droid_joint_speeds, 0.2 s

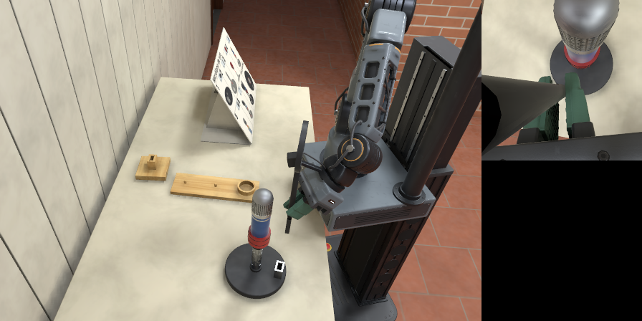R joints -61 0 132 -58 42 103, 334 274 1093, 65 0 -76, 0 -100 0, 11. Torso joints 556. Base. Camera 596 815 1753, -18 -73 -66, -98 21 4

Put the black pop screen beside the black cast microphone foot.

[-0.03, 0.51, 0.16, -0.71, -0.24, 0.99, 1.00, 0.000, 0.000, 0.000, 0.00]
